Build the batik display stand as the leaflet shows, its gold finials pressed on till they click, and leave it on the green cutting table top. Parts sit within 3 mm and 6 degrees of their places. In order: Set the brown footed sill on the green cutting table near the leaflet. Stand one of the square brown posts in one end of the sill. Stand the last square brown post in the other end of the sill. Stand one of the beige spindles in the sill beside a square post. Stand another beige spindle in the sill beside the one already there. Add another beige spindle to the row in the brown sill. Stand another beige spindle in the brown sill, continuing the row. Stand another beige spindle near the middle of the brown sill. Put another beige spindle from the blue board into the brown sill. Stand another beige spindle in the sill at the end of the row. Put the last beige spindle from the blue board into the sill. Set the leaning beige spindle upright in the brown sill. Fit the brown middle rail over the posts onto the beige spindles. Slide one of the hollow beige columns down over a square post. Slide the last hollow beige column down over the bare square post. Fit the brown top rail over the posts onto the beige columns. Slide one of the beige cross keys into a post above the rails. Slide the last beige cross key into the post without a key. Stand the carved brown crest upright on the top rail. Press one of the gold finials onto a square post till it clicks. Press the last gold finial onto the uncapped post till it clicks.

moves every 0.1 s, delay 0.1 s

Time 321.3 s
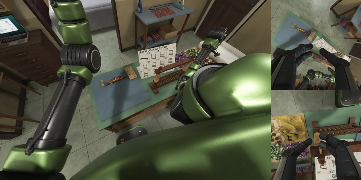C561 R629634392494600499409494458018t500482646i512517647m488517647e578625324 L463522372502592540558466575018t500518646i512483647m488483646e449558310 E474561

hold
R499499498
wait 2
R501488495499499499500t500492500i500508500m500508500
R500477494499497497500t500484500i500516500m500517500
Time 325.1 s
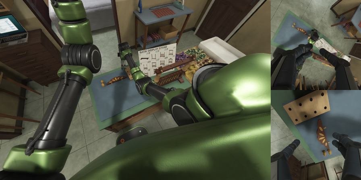C562 R462671410488599488522491403088t500447645i512552647m488552646e512627324 L463522372502592540558466575018t500518646i512483647m488483646e450558310 E474561

R445545459507484495500
R451547462509484493500
R465543473509487493500
R480537483508490494500
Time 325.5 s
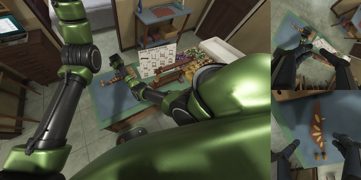C561 R444686398495600494539497408088t500447645i512552647m488552646e506632315 L463522372502592540558466575018t500518646i512483647m488483646e450558310 E474561

R492524492
hold
hold
hold
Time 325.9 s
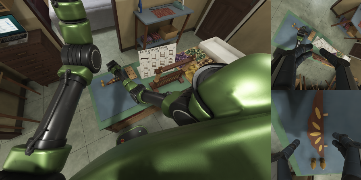C561 R441695395500600500545500411088t500447645i512552647m488552646e504633312 L463522372502592540557466575018t500518646i512483647m488483646e450558310 E474561

hold
R500499499500500499500
hold
hold
hold
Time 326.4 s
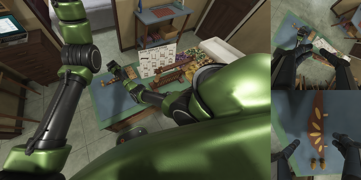C561 R441695395500600500545500411088t500447645i512552647m488552646e504633312 L463522372502592540557466575018t500518646i512483647m488483646e450558310 E474561

R501504499t500506500i500495500m500494500
R501510500501500501500
R502517500t500506500i500495500m500494500
R501521499t500506500i500495500m500494500
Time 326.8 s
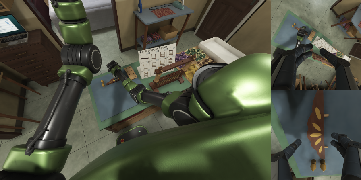C561 R441697395500600500545500411079t500452645i512549647m488548646e504633312 L463522372502592540557466575018t500518646i512483647m488483646e450558310 E474561

R501521499t500506500i500495500m500494500
R500519499t500506500i500495500m500495500
R500514499t500505500i500495500m500495500
R500510499t500505500i500495500m500495500
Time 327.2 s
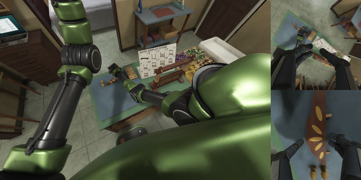C561 R442704395500600500545500411066t500459645i512543647m488541646e503632313 L463522372502592540557466575018t500518646i512483647m488483646e450558310 E474561

Rt500505500i500495500m500495500
Rt500505500i500495500m500495500
Rt500499500i500495500m500500501
Rt500501500i500499500
Rt500515498i500490499m500489499
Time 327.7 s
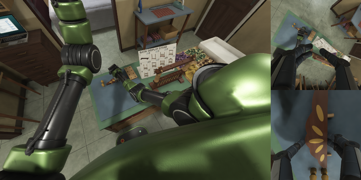C561 R441706395500600500545501411059t500462645i512538647m488538647e503631313 L463522372502592540558466575018t500518646i512483647m488483646e450558310 E474561

Rt500529492i500480496m500478495
Rt500537486i500471493m500470492
Ri500471492
Rt500536486i500469491m500469491
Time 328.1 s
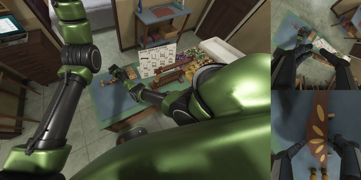C561 R442706395500600500545501411054t500466645i512537647m488537647e503631313 L463522372502592540557466575018t500518646i512483647m488483646e450558310 E474561

Rt500535487
hold
hold
R501499499
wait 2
R501489498 L500511495504501505500t500508500i500492500m500492501
R502478495500500499500 L500524491509503510500t500511500i500489500m500489501
R506467485496503499500 L500544485516505519500m500490500
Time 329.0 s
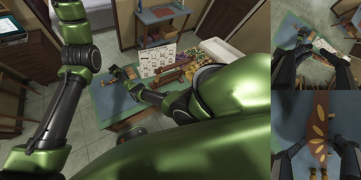C561 R442706395500600500545500411054t500466644i512537646m488537647e503632313 L463522372502591540558466574021t500520646i512482647m488482646e451559310 E474561

R509462473491508501500 L499559479520507526500
R508467465486518505500 L499569473521509532500
R504475463483528510500 L498572469518510537500
R500484466481535513500 L498572468514511539500
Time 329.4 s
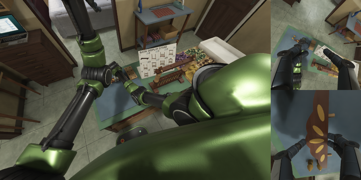C562 R444695389498600493538494408054t500466644i512537646m488537647e506636309 L463539367483580558571469563039t500529646i512473647m488472646e457584306 E474561

R497491469481538515500 L497571467510511541500
R494494473482538515500 L497569468507511542500
R492497475483538515500 L497567467504511542500
R492497477483538516500 L497564467501511542500
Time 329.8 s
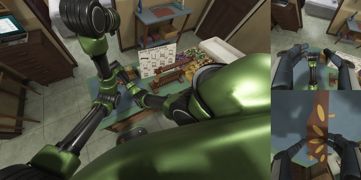C561 R443691378477595478501477403054t500466644i512537646m488537647e510639306 L461562358460558572586497550040t500529646i512472647m488472646e464614291 E474561

R492499478483538517500 L497562467499511542500
R491499478482537518500 L496561468498512543500
R491500478481536519500 L497560468497512543500
R491499479480534520500 L496559468495512542500
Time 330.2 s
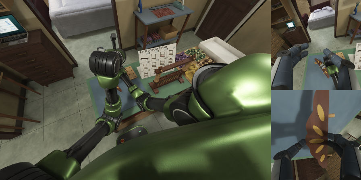C561 R440690371450583476468456416054t500466644i512537646m488537647e515643301 L460582348448535578584538539040t500529646i512472647m488472646e464636269 E474561

R491499478479533521500 L496557468495511542500
R491498478478531523500 L496555469494511542500
R492498477477529525500 L497555469494512542500
R493497477477527527500 L497553469493513541500
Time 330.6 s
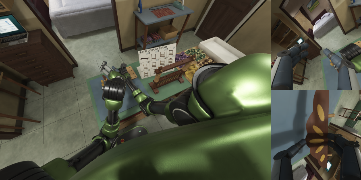C561 R436690365424563483454430445054t500466644i512537646m488537647e521648294 L459601338447514584560575526040t500529646i512472647m488472646e456650243 E474561

R495496477476524528500 L497553468492513541500
R496494476475522529500 L496551467492514540500
R498493475474519531500 L496551467491515540500
R500492474473518532500 L495549466491517539500
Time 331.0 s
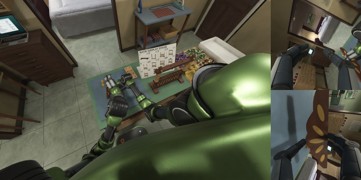C561 R433688358406534495468408479054t500466644i512537646m488537647e529652285 L458618329457499590522597512040t500529646i512472647m488472646e444655218 E474561

R502492473473516532500 L495548466490518539500
R505491472472514531500 L495547466490518538500
R508489471471513531500 L496547466490518538500
R510489470468512529500 L496546466491518538500
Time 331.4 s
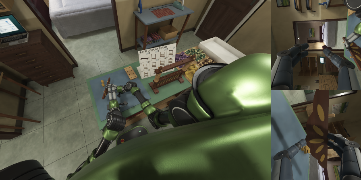C561 R433685350400500508501401512054t500466644i512537646m488537647e536654276 L457634318477494597479598501040t500529646i512472647m488472646e430652197 E474561

R512488469467510528500 L496546466491519538500
R514488469465509526500 L496545466491519538500
R516487469464507524500 L496545466491520538500
R518487469462505523500 L497545466492520538500
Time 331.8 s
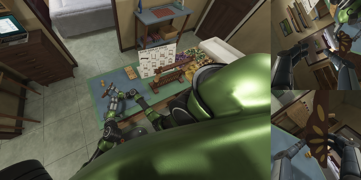C561 R437681341407476526534417545054t500466644i512537646m488537647e542655266 L456649308500500600440580500040t500529646i512472647m488472646e419645181 E474561

R518487469461503521500 L497544466492520538500
R519487470460501520500 L497545467493520538500
R519488471460499519500 L497544467493520538500
R520489472459497519500 L496544468493521537500
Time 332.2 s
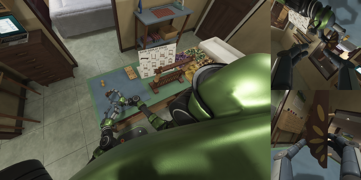C561 R443677331415470543553454572054t500466644i512537646m488537647e550654257 L456664297520514597413548510040t500529646i512472647m488472646e411637172 E474561

R521491473460496519500 L497541469494521535500
R522492473460494518500 L497536474495518530500
R522495474460493517500 L498527479496514523500
R522498474460491515500 L499516487498508514500
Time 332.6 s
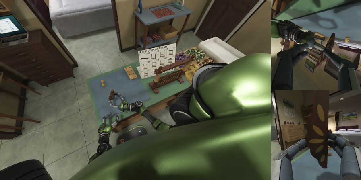C561 R450674323419476553554502584054t500466644i512537646m488537647e557652250 L455678287532532589405513529040t500529646i512472647m488472646e406631166 E474561

R522501475459489514500 L500508494499504507500
R523506475459488513500
R523509475460487512500
R523513476460486511500
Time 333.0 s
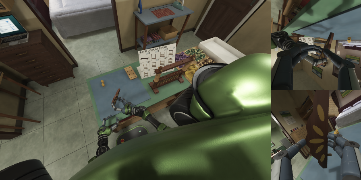C561 R457674315416488552541548577054t500466644i512537646m488537647e564650243 L455682284534538586407501536040t500529646i512472647m488472646e405629165 E474561

R521514477462486510500
R518513481467488509500
R514510485475490507500
R509507491485494504500
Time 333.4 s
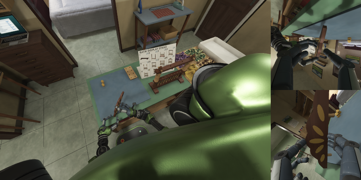C561 R463679307409499541524581553054t500466644i512537646m488537647e566648238 L455682284534538586407501536040t500529646i512472647m488472646e405629165 E474561

hold
hold
hold
R500500500500500500500
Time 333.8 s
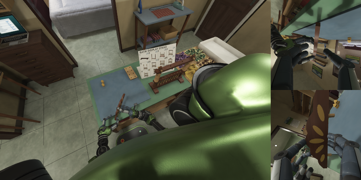C561 R466681304407502536518588543054t500466644i512537646m488537647e566647237 L455682284534538586407502536040t500529646i512472647m488472646e405629165 E474561

hold
hold
hold
R501501502 L501500501
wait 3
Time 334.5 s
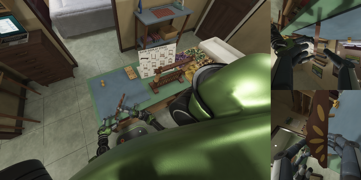C561 R466681305407502536518588543054t500466644i512537646m488537647e566647237 L455682284534538586407502536040t500529646i512472647m488472646e405629165 E474561

hold
L502502505t500494500i500506500m500505500
L504505510500499501500
L507508516t500494500i500506500m500505500
L508510519499499502500t500494500i500506500m500505500
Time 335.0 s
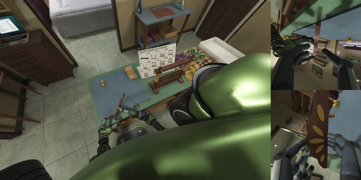C561 R466681305407502536518588543054t500466644i512537646m488537647e566647237 L455683286534538586407501536031t500524646i512477647m488476646e407631165 E474561

L509509520t500494500i500506500m500505500
L508508519t500494500i500506500m500505500
L506506515t500494500i500506500m500505500
L504504510t500494500i500506500m500505500
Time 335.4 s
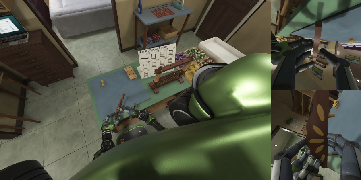C561 R466681305407502536518588543054t500466644i512537646m488537647e566647237 L458686292533539586406500535018t500517646i512484647m488481646e412636169 E474561

L502503505t500494499i500506499m500505500
L501501502i500501499m500505500
Lt500500499m500505500
Lt500493497i500507498m500504498
Lt500480490i500517493m500514493
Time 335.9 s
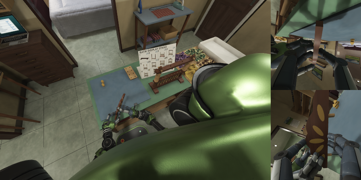C561 R466681305407502536518588543054t500466644i512537646m488537647e566647237 L459687294533539586406500535010t500514646i512486647m488486647e415637170 E474561

Lt500469482i500525488m500522488
Lt500467479i500528486m500525487
hold
Lt500469480
hold
Rt500518496i500483497m500483497
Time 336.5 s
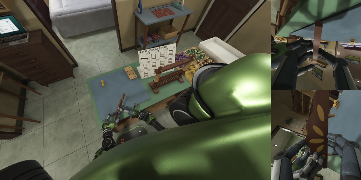C561 R466681305407501536518588543054t500466644i512537647m488537647e566647237 L459687294533539586406500535006t500511644i512487646m488487646e415637170 E474561

R501500500t500501500i500499500m500499500
R502500499t500499500i500501500m500501500
Rt500498500i500502500m500502500
R508500496t500497500i500503500m500503500
R518499492t500491500i500507500m500507500
R528499489t500486501i500511500m500512500
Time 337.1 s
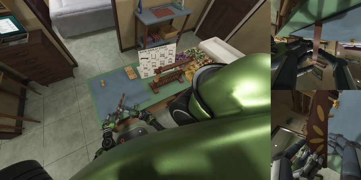C561 R466681304407501536518588543060t500463645i512540647m488540647e566647236 L459687294533539586406500535006t500511644i512487646m488487646e415637170 E474561

R532499488t500489501i500508500m500508500 Lt500470481i500528485
R527499489i500504500
hold
R507500497
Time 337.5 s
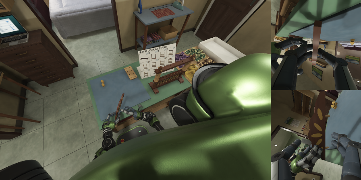C561 R475681301407502536518588543082t500450646i512549647m488550647e562644227 L458687294533539586406500535006t500511644i512487646m488487646e414637170 E474561

hold
hold
hold
R499501499506501496500 L508493510502502499500t500470482m500526486
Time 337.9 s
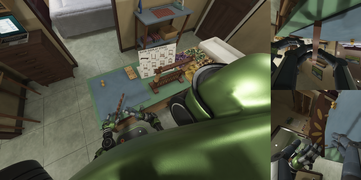C561 R477681300407502536518588543083t500450646i512550647m488550647e560644225 L459687294533539586406500535006t500511644i512487646m488487646e415638170 E474561

R499502497513503491500 L516486520503504498500
R498503495522504485500 L528476535505507497500
R498504493529505480500 L537469545507509497500
R498504493534504477500 L542464552508511497500
